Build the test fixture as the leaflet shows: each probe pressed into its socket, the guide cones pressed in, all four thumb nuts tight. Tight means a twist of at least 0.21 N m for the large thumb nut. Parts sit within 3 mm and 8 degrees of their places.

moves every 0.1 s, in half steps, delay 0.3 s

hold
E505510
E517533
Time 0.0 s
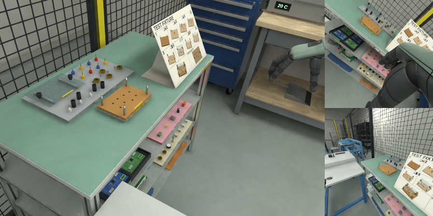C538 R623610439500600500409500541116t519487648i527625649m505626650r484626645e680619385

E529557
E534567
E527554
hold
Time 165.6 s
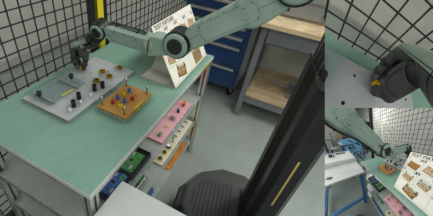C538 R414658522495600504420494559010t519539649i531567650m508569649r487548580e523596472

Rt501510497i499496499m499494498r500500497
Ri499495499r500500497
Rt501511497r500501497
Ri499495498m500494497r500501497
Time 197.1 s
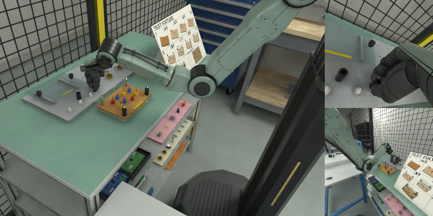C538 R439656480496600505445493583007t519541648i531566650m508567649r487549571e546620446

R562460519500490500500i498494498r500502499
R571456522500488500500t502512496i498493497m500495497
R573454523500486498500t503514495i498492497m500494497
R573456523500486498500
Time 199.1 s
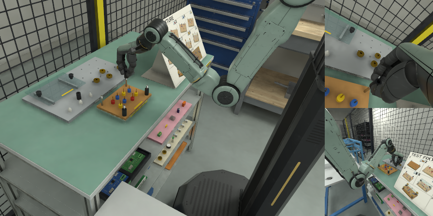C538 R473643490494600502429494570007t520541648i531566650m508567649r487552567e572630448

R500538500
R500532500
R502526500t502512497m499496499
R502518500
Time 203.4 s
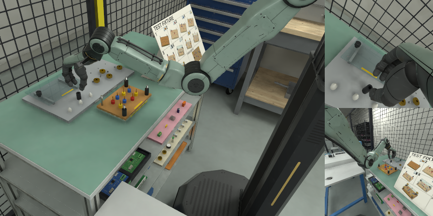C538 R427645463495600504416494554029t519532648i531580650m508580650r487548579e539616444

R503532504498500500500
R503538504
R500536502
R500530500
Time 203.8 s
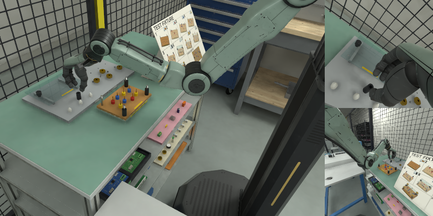C538 R427648463495600504416494554029t519532648i531580650m508580650r487548579e540617444

R502522498
R500512498
R500504500
hold
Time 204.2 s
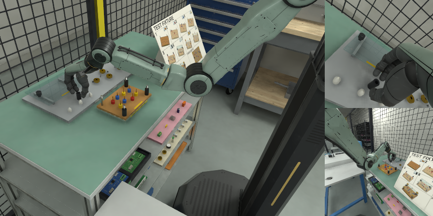C538 R427655464495600503416494554029t519532648i531580650m508580650r487548579e542618444

Rt500501500i500498500m500499500
Rt500504500i500495500m500495500
Ri500495500
Rt500504500i500494500m500495500
Rt500503500i500494500m500495500
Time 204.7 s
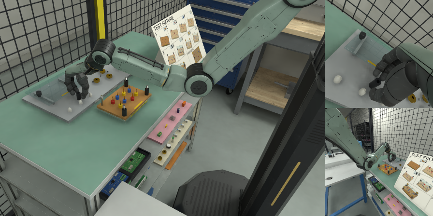C538 R427656463495600503416494554029t519532648i531580650m508580650r487548579e542618444

Rt500503500i500494500m500495500
Rt500503500i500494500m500495500
Rt500504500i500494500m500495500
Rt500499500i500499499m500495500
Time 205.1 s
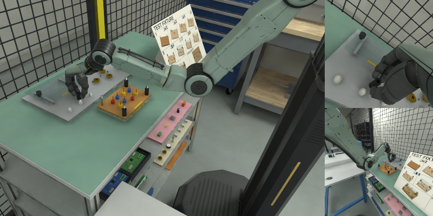C538 R427656463495600503416494554017t519537648i531573650m508573650r487548579e542618444

Ri500500499m500495500
Rt501506499i499496499m500499499
Rt501513497i499493499m500498498r500500497
Rt501509498i499495499m500500499r500500496
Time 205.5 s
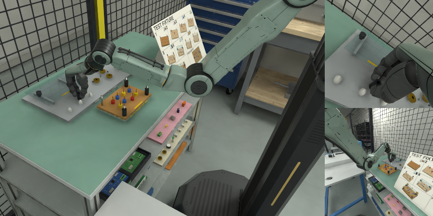C538 R427656463495600503416494554010t519538649i531567650m508568650r487548579e542618444

Rt501508498i499494498m500497498
Rt501509498r500500496
Rt502510497i499493498m499496498
Rt502511497r500500497
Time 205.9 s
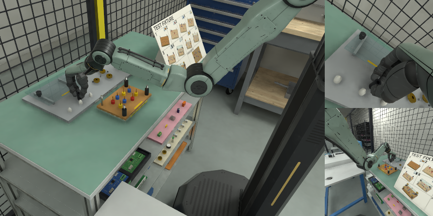C538 R427656463495600503416494554008t519540648i531566650m508567650r487548577e542618444

R502498500r500501497
R509486496t502511497i498493497r500501497
R521472490r500501497
R540460483m500496498
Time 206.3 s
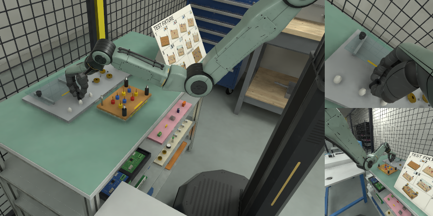C538 R427656463495600503416494554007t519540648i532566651m508567649r487548573e542618444

R557452478t502512496i498492497r500501498
R566446474t503514496i498491497m500495498r500502499
R570444471r500502499
R566450472
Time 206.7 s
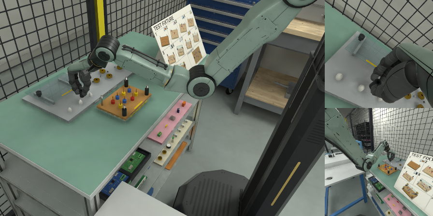C538 R432650461494600503416494554007t519541648i531566650m508566649r487549569e546620443

R557462476i497491496
R540482483
R523498492
R509504496
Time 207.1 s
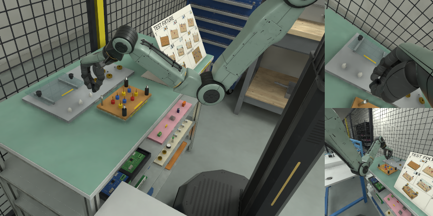C538 R447638455494600503416493554006t519541648i532566650m508566649r487552568e554625441

hold
R500500500
hold
R500502500
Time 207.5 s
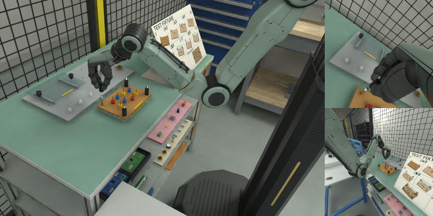C538 R453636453494600503416494554007t519541648i531566650m508566649r487552568e558626440

R498514498500500498500
R496528499501500496500
R496528499
R498520498
R502516500
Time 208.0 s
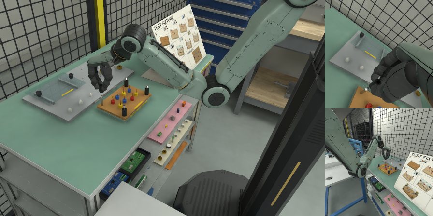C538 R453638453495600503416495554007t519541648i531566650m508566649r487552568e557626440

R502518500
R500528500
R500538500
R500538500
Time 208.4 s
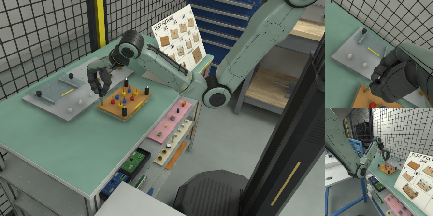C538 R453643452497600504416495554007t519541648i531566650m508566649r487552568e559626440

R500532500
R500524500
R500516498
R500508498
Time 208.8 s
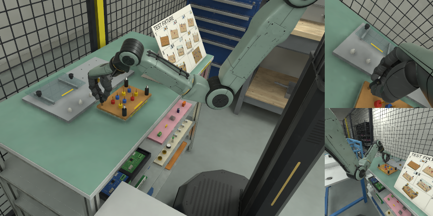C538 R453650453497600504416495554007t519541648i531566650m508566649r487552568e562628440

Ri498490497m500496499
hold
hold
Rt503511497i498493497m500497498
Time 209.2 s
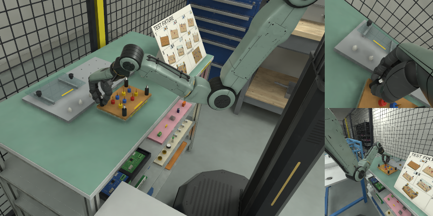C538 R453654453497600504416495554006t519541648i531566650m508566649r487552568e563628440

Rt501504499i499498499m500499499
Rt500499500i500501500m500501500
hold
Ri500501500m500501500
R500502500t500499500i500501500m500501500
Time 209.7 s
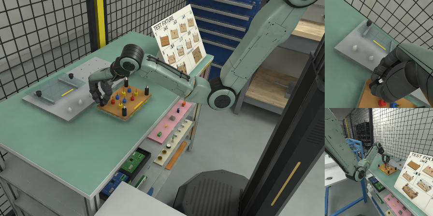C538 R453654453497600504416495554008t519540648i531566650m508567650r487552568e563628440

Rt500497500i500503500m500503500
Rt501493500i500510500m500510500r500499503
Rt501491500i500513500m500514500r500497507
Rt501494500i500509500m500509500r500497508
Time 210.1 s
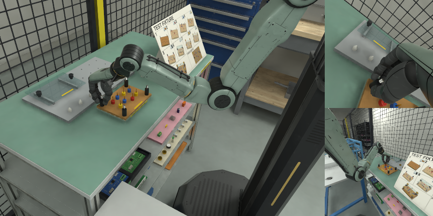C538 R453654452497600503416495554011t518538648i531568650m508568650r487552568e563628440

Rt500499500m500503500r500499507
Rt500502500r500500505
hold
hold
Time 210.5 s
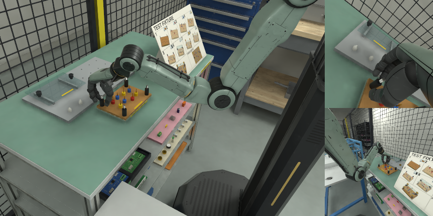C538 R453654452497600503416495554032t519530648i531580650m508581650r487548575e563628440

R500480500r500500501
R498456500
R492438503
R479434508500498498500
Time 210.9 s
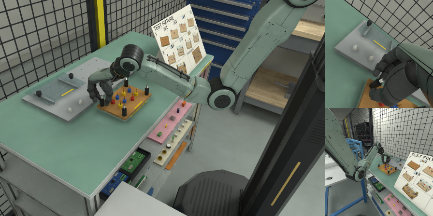C538 R453654452497600503416495554029t519532649i531580650m508580650r487549579e563628440

R449456521
R421486533498498498500
R407502537498498498500
R405504539498498498500
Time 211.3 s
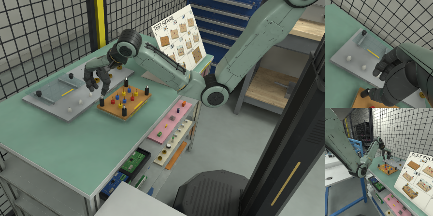C538 R449641454497600503415495553029t519532649i531580650m508580650r487549580e557626440

R407502539
R407500539
R411502534498498502500
R417502533498498500500
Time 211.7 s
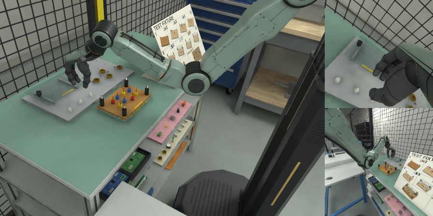C538 R429641462499600501414499552029t519532649i531580650m508580650r487549580e540617444

R426504532
R436504526500498502500
R449508521
R470516514
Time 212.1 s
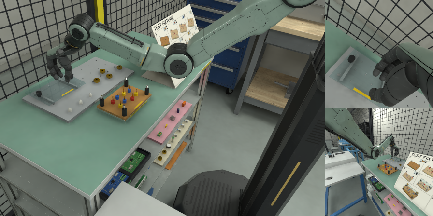C538 R410641470501600500414501551029t519532649i531580650m508580650r487549580e523603448

R487520504
R496514501
hold
hold
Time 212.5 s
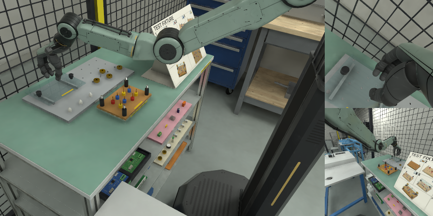C538 R400644474501600500413501550029t519532649i531580650m508580650r487549580e514591451

hold
Rt500498501i500503500
Rt500483503i500522500m500511501r500500505
Rt497458499i499542495m500537498r498509529
Rt500438484i498558483m499558487r496550553
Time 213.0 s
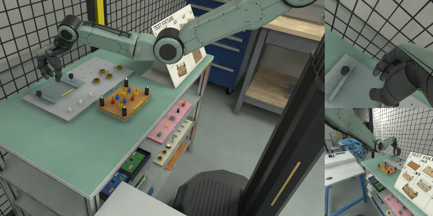C538 R400645474500600500413500550029t519532649i531580650m508580650r487549580e514591451

Rt498446479i496548480m497557479r497593540
Rt500467480r499593511
Rt501485487i498515489r501551492
Rm500507495r501517492
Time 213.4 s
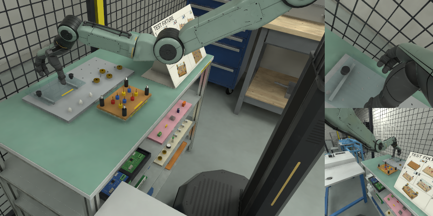C538 R400645474500600500413500550110t518491648i530623645m508617647r485560614e514591451

Rr500509494
Rt501499499
R500508500t500503502i500496504m500496504r500499503
R500528500t500505503i500495505m500495505r500496504
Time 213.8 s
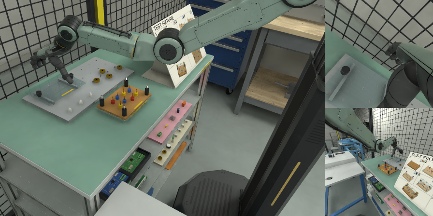C538 R400645474500600500413500550116t519457627i527654627m505653629r484649627e514591451

R500546500t500505503i500495505m500495505r500495505
R500554500498500500500t500504504i500495505m500495505r500495505
R500548500t500504505i500495504m500496503r500496504
R500536500t500503505i500499501m500499500
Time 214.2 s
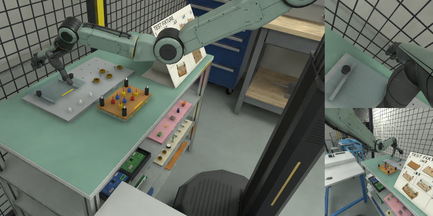C538 R400648474500600500414500550116t519459628i527652629m506652631r484652626e514591451

R500522500t500503501i500497502m500498501
Rt500499499i500499501m500500501
Rt500501501m500501500
Rt500503503i500498501m500499500
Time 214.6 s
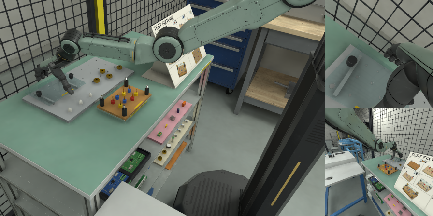C538 R400658474500600499414501550116t519464634i527647634m506647635r484648631e513590452

Rt500501501i500497502m500497502r500497503
Rt500504502i500495504m500495504r500495504
Rm500496504r500494504
Ri500496504m500495504r500494504
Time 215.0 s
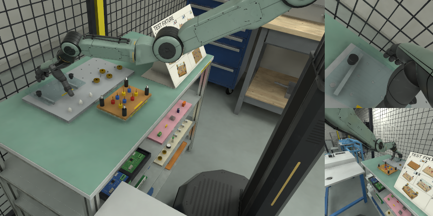C538 R400659474500600499413500550116t520466635i527646635m506647635r484647631e513590452

Ri500495504m500495504r500495504
Ri500495504m500495504r500496503
Ri500493504m500495504r500495503
Rt500503502i500494504m500494504r500495503
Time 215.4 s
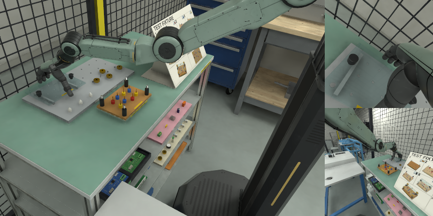C538 R400659474500600499414500550116t520469637i527641639m506641640r484641636e513590452

Rt500505503i500498501m500494503r500495503
Rt500505503m500494503r500496503
Rt500505503m500494503r500496503
Rt500503501i500497501m500499500r500495503
